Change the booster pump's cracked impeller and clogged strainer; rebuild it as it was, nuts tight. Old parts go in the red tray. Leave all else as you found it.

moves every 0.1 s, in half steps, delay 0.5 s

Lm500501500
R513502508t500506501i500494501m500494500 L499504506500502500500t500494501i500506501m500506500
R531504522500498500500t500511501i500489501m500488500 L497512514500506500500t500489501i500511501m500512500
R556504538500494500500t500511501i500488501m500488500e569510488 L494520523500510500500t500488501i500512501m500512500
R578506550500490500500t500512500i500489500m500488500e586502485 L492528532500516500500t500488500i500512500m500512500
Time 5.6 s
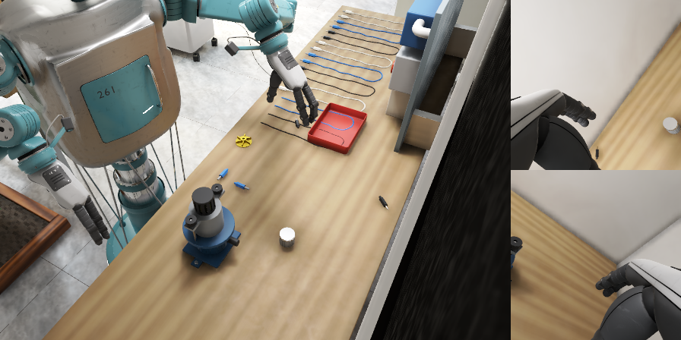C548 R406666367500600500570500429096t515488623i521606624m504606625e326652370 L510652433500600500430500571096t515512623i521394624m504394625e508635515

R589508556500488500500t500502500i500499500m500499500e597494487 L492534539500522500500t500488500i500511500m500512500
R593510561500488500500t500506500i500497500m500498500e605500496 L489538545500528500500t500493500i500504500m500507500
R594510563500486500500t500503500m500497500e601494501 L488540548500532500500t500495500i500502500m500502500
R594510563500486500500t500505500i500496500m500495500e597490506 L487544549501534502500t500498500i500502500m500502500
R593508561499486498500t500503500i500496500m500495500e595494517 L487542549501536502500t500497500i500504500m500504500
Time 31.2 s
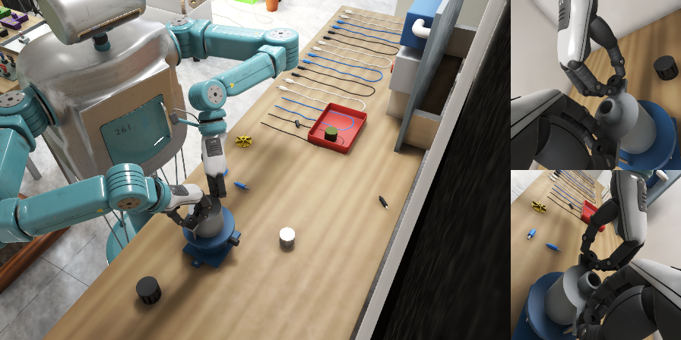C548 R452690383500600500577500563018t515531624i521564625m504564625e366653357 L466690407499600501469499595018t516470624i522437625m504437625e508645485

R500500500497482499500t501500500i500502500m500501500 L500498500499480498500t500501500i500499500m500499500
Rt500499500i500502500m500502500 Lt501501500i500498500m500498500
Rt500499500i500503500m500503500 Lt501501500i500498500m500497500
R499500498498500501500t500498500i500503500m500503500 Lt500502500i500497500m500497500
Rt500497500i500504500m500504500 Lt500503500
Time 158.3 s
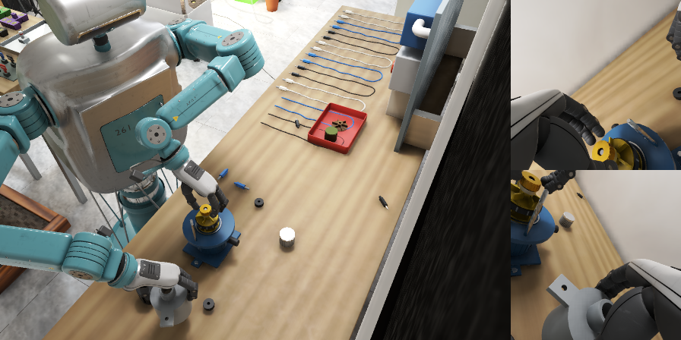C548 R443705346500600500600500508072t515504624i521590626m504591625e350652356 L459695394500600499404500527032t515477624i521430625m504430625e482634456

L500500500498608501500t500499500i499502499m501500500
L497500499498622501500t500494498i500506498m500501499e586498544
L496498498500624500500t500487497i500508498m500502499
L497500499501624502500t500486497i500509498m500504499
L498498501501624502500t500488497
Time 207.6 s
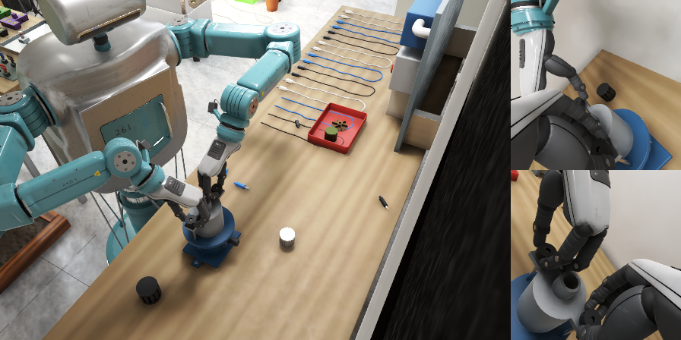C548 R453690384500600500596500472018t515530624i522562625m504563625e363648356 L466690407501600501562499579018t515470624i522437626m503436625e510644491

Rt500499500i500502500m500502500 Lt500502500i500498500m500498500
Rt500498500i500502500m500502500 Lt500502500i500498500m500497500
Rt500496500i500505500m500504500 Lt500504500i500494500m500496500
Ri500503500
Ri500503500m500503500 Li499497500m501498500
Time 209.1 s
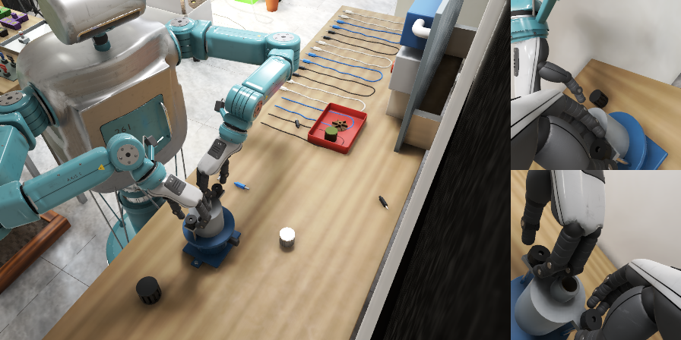C548 R453690384499600500597501477031t515524624i521569625m504570626e366648357 L466690408500600500558499581029t515476624i521430626m505433625e510650490

R499500498500388500500t500505500i500496500m500495499 L502498496500388500500t500496500i500507500m501505500
R499500498500382500500m500495500 L501500497500382500500i500506500e446482411
R500500500500378500500i500496500 L501502497502378499500t500496500i500505500m500505500e432448411
R500500500499376498500t500504500i500496500m500496500 L502502499502378499500t500496500i500506500m500505500e418416418
R498500501500436500500i500496500m500502500 L501498502501438497500i500501500m500505500e452432462
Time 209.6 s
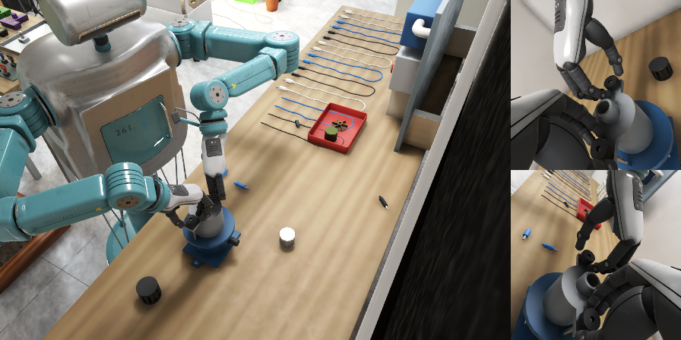C548 R453690383500600501580500560031t515524624i521570625m504570625e364652356 L466690407500600500474499597031t515476624i521430626m503430625e509648487

R498502501498532501500t500499500i500501500m499500500 L501498502499532498500t500499500i500502500m500501500
R498502501497600502500t500506498i500498499m500498499 L499500503500600500500t501494498i499505498m500501498e553490570
R499500503498622501500t501511497i500495498m500496499 L497498502500622500500t500488497i499509497m500503498
R504500502500622500500t501514496i500492497m500495498 L498498504500622500500t500485495i499510496m500504498
R504500502500614500500t501512497i499493498 L501498504498616501500t500487496
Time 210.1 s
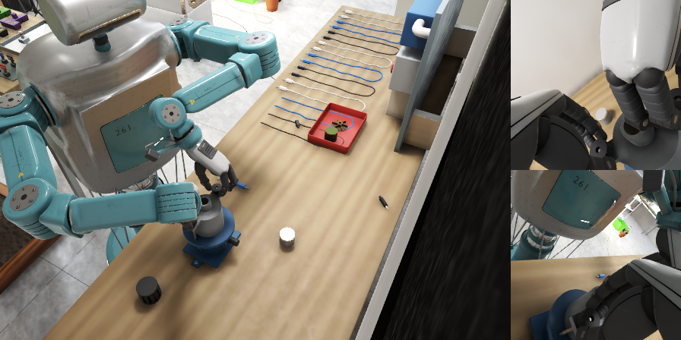C548 R453690383501600502490498599021t515528624i521565625m504564625e388654364 L466690406499600500404499528020t515472624i521437626m504436626e494637466

R501500502500606500500t501512497 L501498504498608501500i500511496m500505498e537524571
R503500501502600499500 L502498503498600501500t499488497
R503500501502594499500 L501498502498596501500
R503500501500592500500 L503498501498594501500
R503500501501592502500 L504498499498592501500e505552492
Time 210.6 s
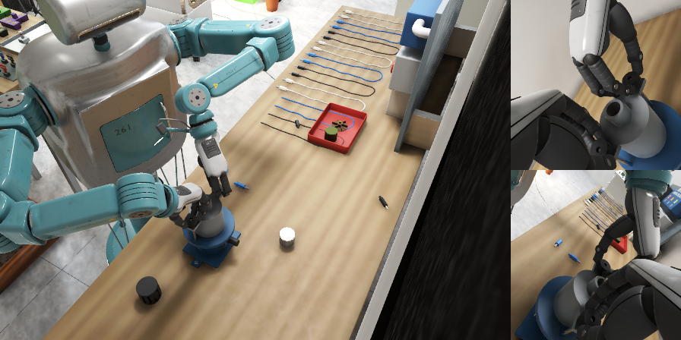C548 R452690383499600500570500571018t515530624i521563624m504564625e371655358 L466690407500600501460499592018t516470624i521437625m504437625e504635481

R502500499500594500500 L503498501498592501500e496576472
R503500498500602500500 L506498501501602502500
R503500498500608500500t501510497i500494499 L506498501501610502500t500489497i499510497m501503499
R502500499500578500500t500504499i500498500m500498500 L503500501498578501500t499496499i499505499m501501500
R502500499t500499500i500501500m500501500 L502498499498532501500t500501500i500501500m500501500
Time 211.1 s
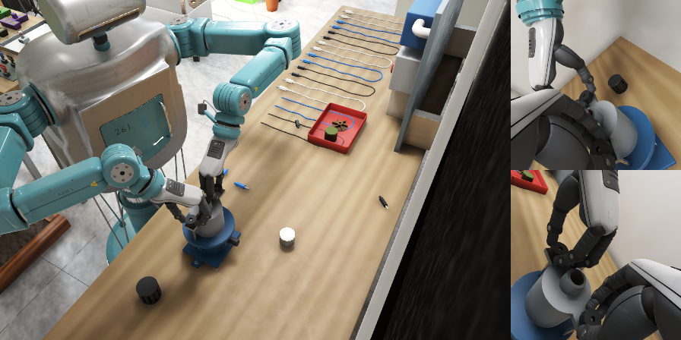C548 R453690384500600500600500492018t515530624i521563624m504564625e362649356 L466690407501600501545499589018t516470624i522438625m503437625e510642492

R500500500500506500500 L500498500t500502500i500499500m500499500
Rt500499500i500502500m500502500 L500500500502500499500t499502500i500499499m500499499
Rt500498500i500503500m500503500 Lt499502500i500498499m500498499
Rt500497500i500503500m500503500 L500500500t500504500i500496500m500496500
Ri500501500 Lt500503500m499496500
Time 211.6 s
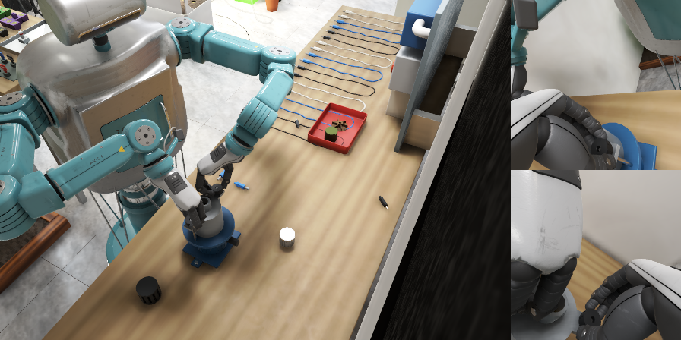C548 R453690384500600500566500425020t515529624i521564625m504564625e376646359 L466690407499600500595501533019t516470624i522436626m504436625e506654480

R500500500500492500500i500501500m500502500 L500500500500492500500i500497500m500498500
R500500500500454500500t500499500i500501500 L499500498500452500500m500499500
R498500501500412500500t500499500i500502500 L499500498499412498500t499501500
R496500501500396500500m500501500 L497498499499396498500i499499500
R497500499500398500500e440504489 L499500496498400501500m500497501
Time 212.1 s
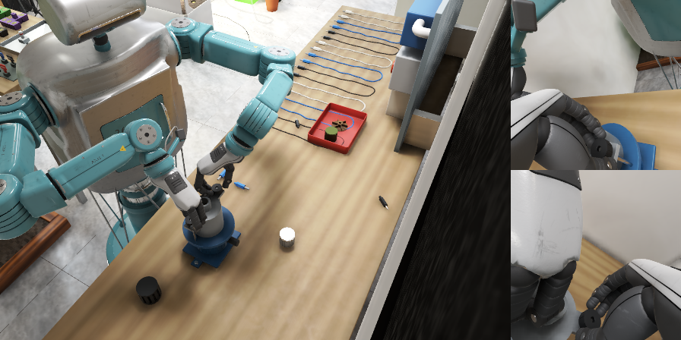C548 R453690384500600501565500424027t515526624i521567625m504568625e377646360 L466690407500600500595500532026t516474624i522433625m504432625e505654480

R499500498502402499500 L502502492498402501500m499496501
R501498497502404499500 L501502494500402500500m499496501e500496500
R498498497501404497500 L496498498500402500500e492528474
R499500498501400497500 L498498497498398501500m501500500
R499502498500394500500 L501500497498394501500m500501500
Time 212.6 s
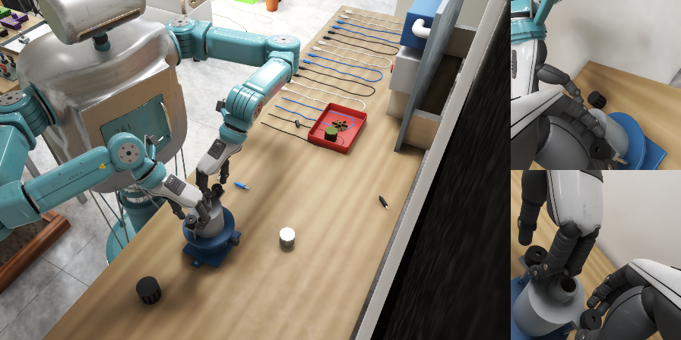C548 R453690384499600500597501474030t515525624i521569625m504570625e366648357 L465690408501600500561499579028t515476624i521430625m505434624e510652489

R499500498500388500500t501504500i500497500m500495500 L501498497500390500500t500495500i500504500m500506500
R500500500500382500500 L499500498500384500500e448468412
R502500499500378500500t500504500i500497500m500495500 L501500497500378500500i500504500m500506500e433426412
R500500500500376500500t500503500i500497500m500496500 L503500498502376499500t500496500i500504500m500506500e419398419
R498500501500430500500t500503500i500497500m500501500 L503498501501428497500t500496500i500504500m500501499e447420458
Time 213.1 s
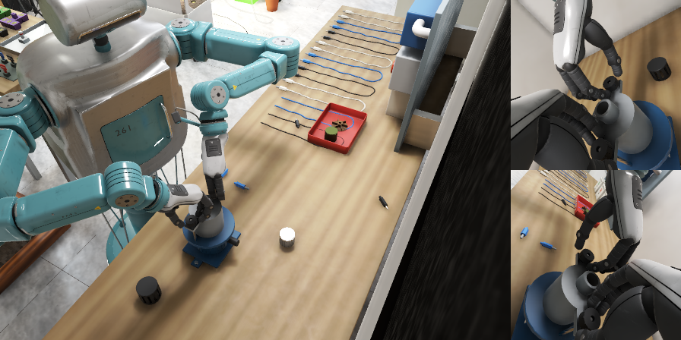C548 R453690383500600500582500558030t515525624i521569625m504570625e364652356 L466690407500600500476500597031t515476624i521430625m504429625e509652487

R498500501498524501500t500501500i500501500m501500500 L500498500499522498500t501501500i500505500
R498502501497594502500t500507498i500498499m501498499 L498500501500594500500t501497499i500501500m500503499e553494566
R499500503497620502500t501510497i500495499m500496499 L499498503501622502500t501491498i500504499m500506499
R501500502498622501500t501511497i500494499m500496499 L498498504500622500500t500485496i500507497m501507498e565518596
R501500502499614498500t502511497m500494498 L498500504498616501500t499485496i500509497
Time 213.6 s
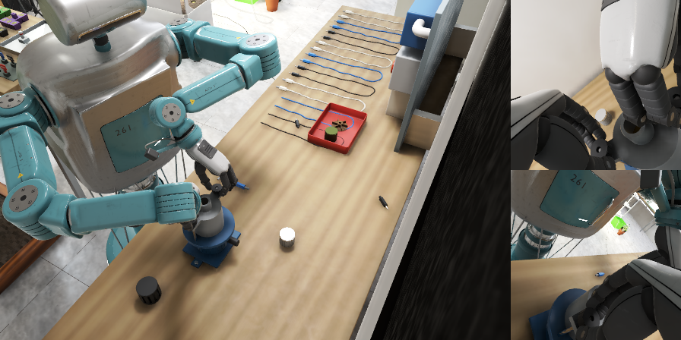C548 R453690383500600501492499600021t515528624i521565625m504563625e388654364 L466690406500600500405500530021t514472625i521436625m504436626e495638467

R501500502501608497500t502512497i499494498 L499500503498608501500m501507498e538524573
R501500502502600499500t501513497i499493498m500494498 L501498502498600501500
R501500502502594499500 L501498502500596500500
R503500501500592500500 L501500502501594502500m500508497
R503500501500592500500 L503500501499592503500
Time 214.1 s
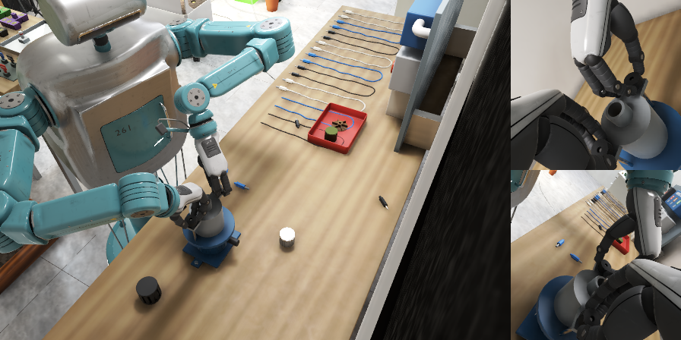C548 R453690383499600499569501572019t515530624i521564625m504564625e371655358 L466690407500600501458500591018t516470624i521437625m504437626e504635481

R503500501500594500500 L503498501498592501500e496566476
R503500501502602499500 L503498501500602500500e483576449
R503500498502612499500t502511497i500495499 L503500501500612500500t499488497i499507498m501506498
R503500498500582500500t501505499i500498499m500498499 L501500502498582501500t499495499i500503499m500502499
Rt500499500i500501500m500501500 Lt499500500i500500499m500499500
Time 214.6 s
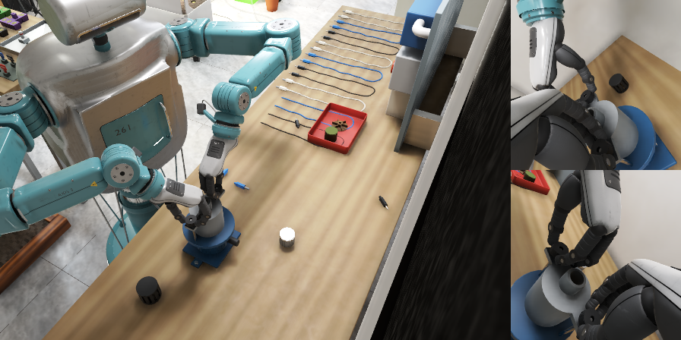C548 R453690384499600500600501494018t515530624i521564625m504563625e362649356 L466690407500600501543499590018t516470624i522437625m504437626e510642492

R500500500i500502500m500502500 Lt500501500i500499500m500499500
R500500500500500500500t500499500i500502500m500502500 L500500500501500497500t500502500i500498500m500499500
Rt500499500i500503500m500502500 Lt500502499i500498500m500498499
Rt500497500i500504500m500504500 Lt499504499i500496500m500495499
Rt501497499i500502500 Lt499504500i500496500m500494499
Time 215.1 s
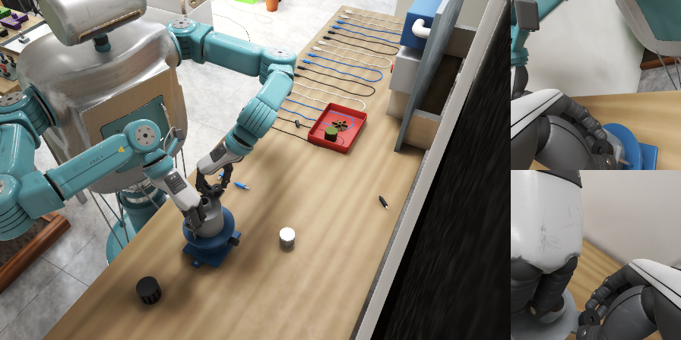C548 R453690384500600500566500424019t515529624i521564625m504563625e376646359 L466690407499600500594501533019t517471625i522437625m504437626e506655480

R500500500500492500500t501497500m500503500 L500500500500492500500m500496500
R498500501501456502500 L499500498500456500500
R498502501501414502500i500501500 L499500498502414499500i499499500m501500500
R496500501500398500500i500501501e424514483 L499500498500398500500e526470562
R498500497502398499500 L506502494498396501500m499501500
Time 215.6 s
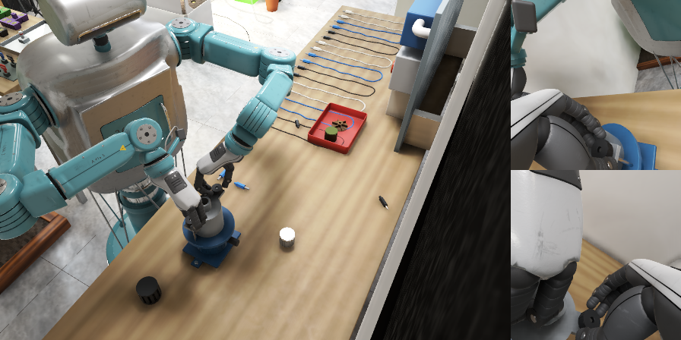C548 R453690384500600500565500424027t514526624i521568625m504568625e377646360 L466690407500600500595500532027t516474624i522433625m504432625e505655480

R499502496502400499500 L503504493499400503500
R499502496502402499500 L500506493501400502500m498497501e500498500
R499498498502402499500 L498500497500400500500e491518475
R500498500502398499500 L499498498500398500500
R500502500501396497500t500505500i500495500m500496500 L499498496500396500500t499496500i500503500m500504500
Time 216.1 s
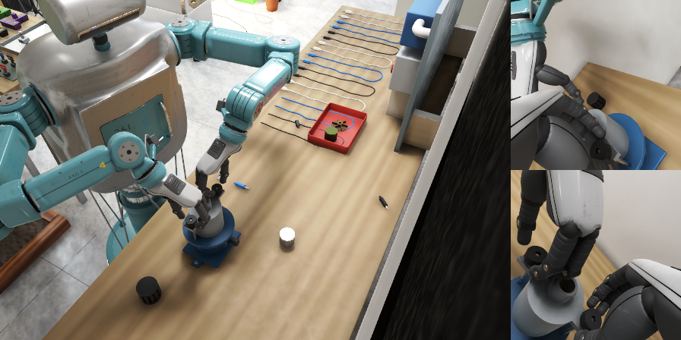C548 R453690384499600500596501473031t515524625i521570625m504570625e367648357 L465690408501600500562499578030t516477625i521430625m506433624e509652489

R499502498499392498500t500506500i500494500m500495500 L501500494500390500500t499494500i500504500m501505500
R499500498500388500500i500494500m500495500 L501500497499388498500i500504500m501505500e450482413
R499498498500386500500t500505500i500496500m500495500 L500500500501386497500t500495500i500504500m500505500e443454416
R500500500500412500500t500501499i500497499m500501500 L500500500502414499500t501500500i500504500m500505500e446424440
R498500501498494501500t500506498i500493498m501501500 L500498500502494499500i500504500m500500499e488434500
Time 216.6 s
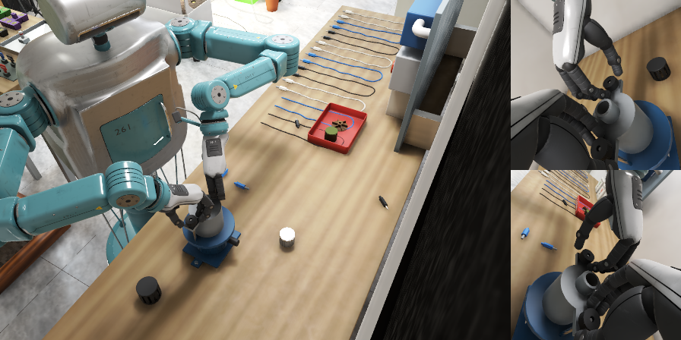C548 R453690384499600500581501558031t515524625i521569626m504570625e364652356 L466690407500600501477499597031t516476625i521430625m504430625e509650487

R497502502497570502500t500512496i499489496m501500499 L499498503500570500500i500505500m500500499e536484555
R498502504496608501500t501516495i499488496m500498499 L498498504500608500500t500497499i500501500m500502499
R499502503498614501500m500496498e406486473 L498500504500614500500t500491498i500504498m500504499
R501500502500610500500t504515496 L499500503500610500500t501486497i500508497m500505499
R501500502499604498500t504514496 L499500503499604503500t501484495i500511496m500506498
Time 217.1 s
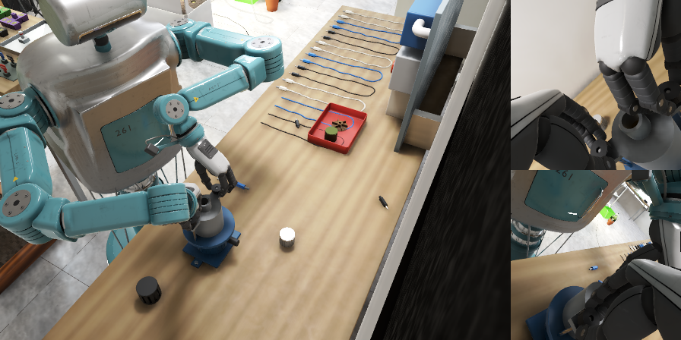C548 R453690383500600501510499599019t516529624i521565626m504562625e385655362 L466690406500600500412500547021t514473625i521437625m504436626e497641469

R501500502499600498500 L501500502499600503500
R501500502502598499500 L501500502498598501500t498491497i499509497m501504498
R503500501502596499500e510496501 L501500502498596501500m501504499
R502500499500596500500t506513497i499491498 L501498502500596500500e494540480
R502500499500598500500t507514496i499491497 L501500502500598500500t496488497i500510497
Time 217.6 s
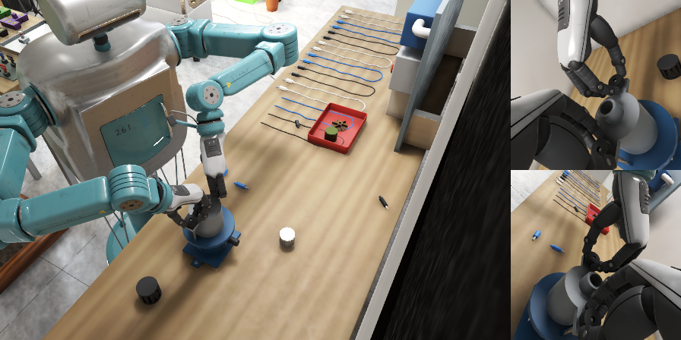C548 R453690384499600500586501552018t513530624i521563625m504564625e366653357 L466690407501600501484499599018t517470624i521437625m504437625e508642486

R503500498500606500500i499490497m500494498 L502500503500606500500t494487496i500511497m500505498
R501500494500600500500e579478522 L501500502500598500500t492487496i500511497
R498500494497562499500i499492497 L500500500500562500500i499512496m501506497
L500500500499524498500t490488496
hold
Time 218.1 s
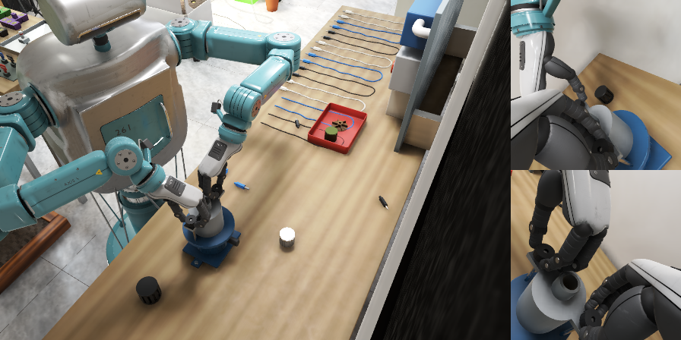C548 R453690384499600500595501468018t513530624i521563625m504565625e364649356 L466690407500600501565500576017t520470624i521437625m504438625e510650490

R496500493501502502500m500492497
Rt503511497i499495499 Lt493490497i500510497
Rt501505499i500498500m500497499 Lt496495499i500504499m500503499
R496500493501500502500t500499500i500501500m500501500 L502500499499498498500t500501500i500499500m500499500
Rm500501500
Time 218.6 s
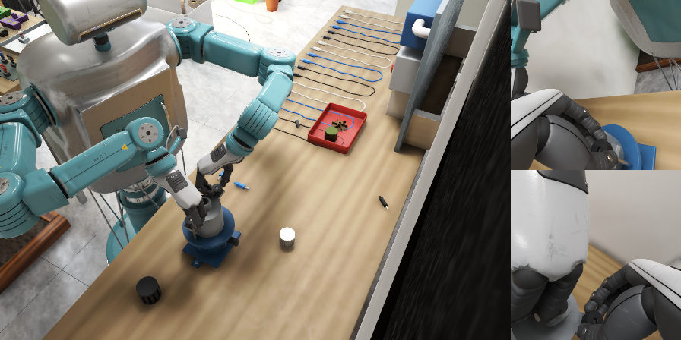C548 R454690385501600500565499424016t516532623i521560624m504566625e378645360 L466690407499600500595501531015t520468624i521437625m504437625e505655479

R497500495501502502500t500499500i499502500m500502500 Lt499502500i500498500m500498500
R498482497t500499500i499502500m500503500 L499480498502502499500t499502500i500498500m500498500
R498456497t500501500i500499500m500501500 L499452498t499500500i499500500m500500499
R491450494500498500500t500495500i500506500m500505500 L506440498500492500500t499506500i500495500m500494500
R485464488500496500500t500488500i500513500m500510500 L519450497500480500500t497512500i500489500m500489500
R471498474500490500500t500483500i500518500m500515500 L545482492500458500500t496516500i501486500m500485500
R453532457500482500500t500485500i500516500m500512500 L568520487500436500500m501490500
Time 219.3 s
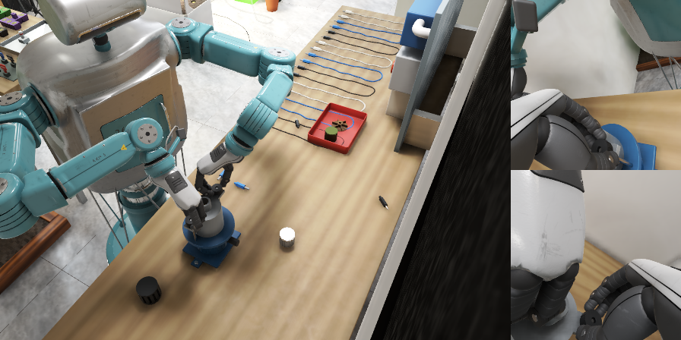C548 R454690384500600500565500424020t516529624i522562625m504567625e378645360 L466690407500600500595500531019t521470624i521435625m503435625e505655479

R438562445501476502500e392536477 L581550485500414500500t497506500i500495500
R430574441501470502500t500495500 L583564484500402500500
R429580439500466500500 L579568486499396498500t499501500e521504561
R428582437500466500500 L575570487499396498500
R433576441500470500500 L572570486499394498500
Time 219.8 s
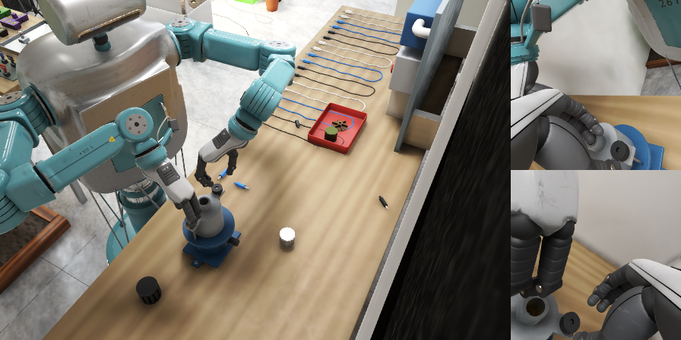C548 R450682381500600500567500425044t516518624i522575625m504578626e373642359 L471679406500600500589500545042t518481624i521424626m503424625e506650481

R440568448500476500500 L574574485500394500500
R456550462500484500500 L574572485499404498500
R472532475500490500500 L572570486499416498500
R487516487 L557554489499438498500
R494508494 L536538493501462497500e492512481
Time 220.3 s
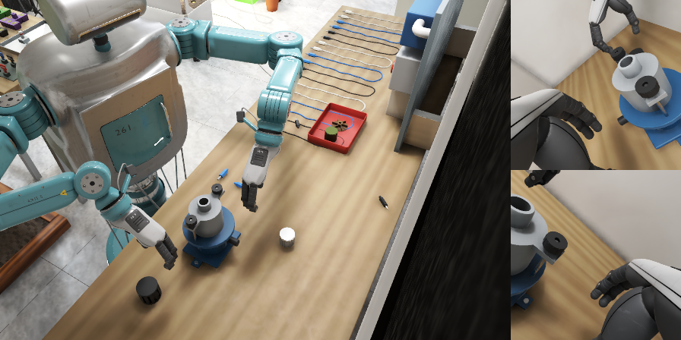C548 R433701366499600500584500446061t515509624i522585625m504585626e342653356 L492695403500600501524499597053t515488624i521419625m504419625e512652496

L518520495501482497500
R500500500
hold
hold
hold
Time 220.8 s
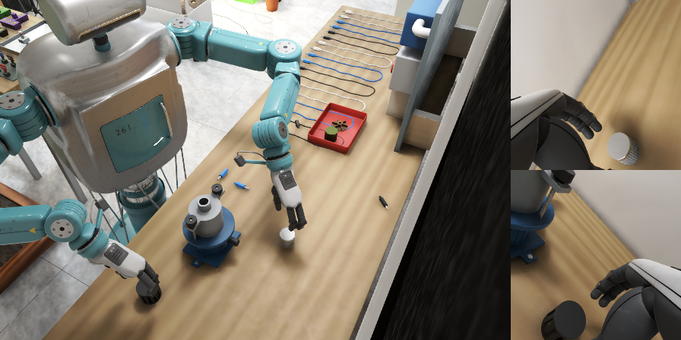C548 R422713357500600500591500458061t515509624i522585625m504585626e328656360 L510712399499600500448499585053t515488624i521419625m504419625e511658492

R511514510 L490512488
R518528517502500499500 L480528477
R514542515 L481542479
R507546507t500504500i500497500m500497500 L490544488t500497500i500503500m500503500
R503538505t500507500i500495500m500495500 L497538495t500494500i500505500m500505500
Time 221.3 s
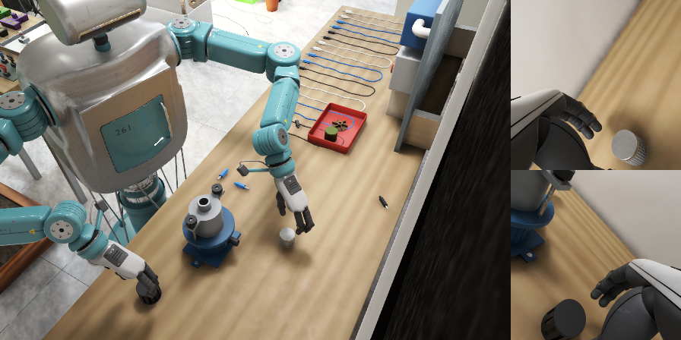C548 R422713356500600500591500458061t515509624i522585625m504585626e328656360 L512715399500600500441500581053t515488624i521419625m504419625e510659491

R501528502i500495500m500495500e506504498 L499530498i500505500m500505500
R500514500t500505500i500495500m500495500 L500516500t500496500i500505500m500505500
R500504500499498498500t500504500i500495500m500494500 L500506500498498501500t500496500i500505500m500505500
R500500500i500495500m500494500 L500500500498500501500i500505500m500505500
R500500500500500500500t499499500i500495500m500499500 Lt500496500i500505500m500505500
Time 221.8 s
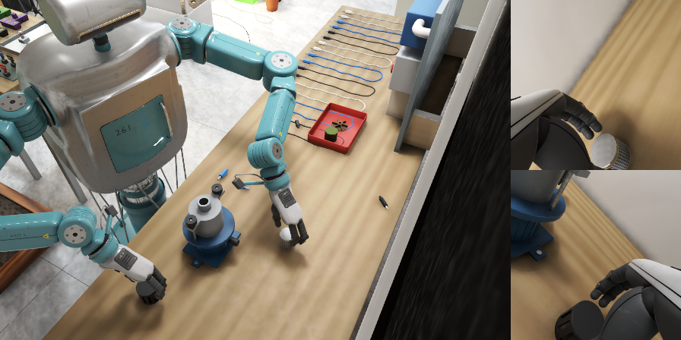C548 R425721359500600501591500458058t516510624i522583625m504584626e331660359 L509723395500600500441500581050t515486624i521421626m504421625e508663486

Rt500506500i499497500m500498499 Lt499500500i500506500m500505500
Rt501514498i499494499m500496498 L500500500500498500500i500501500m499500500
Rt502521496i499491498m500494498 Lt500492499i500504499m500501499
Rt501519496i500490498 Lt501484497i500507498m500503499
Rt501519497i500488498m500492499 Lt502480496i500511497m500505498
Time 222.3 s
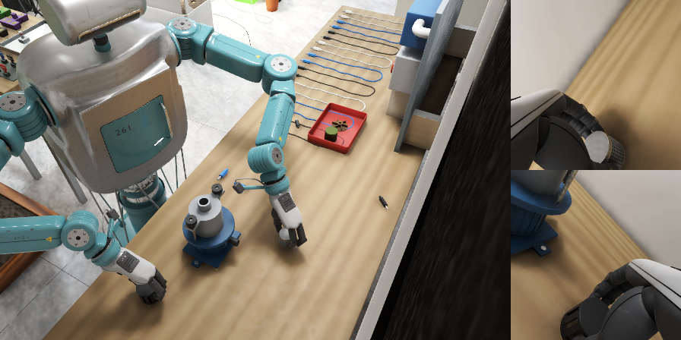C548 R425724359501600500591500459046t516515624i522576625m504577626e332660359 L509726395500600500441500581036t515480624i521429626m504429625e507665486

Lt501488498i500507498m500504499
hold
hold
R499484498 L498482501i499508498
R501464497 L494462502
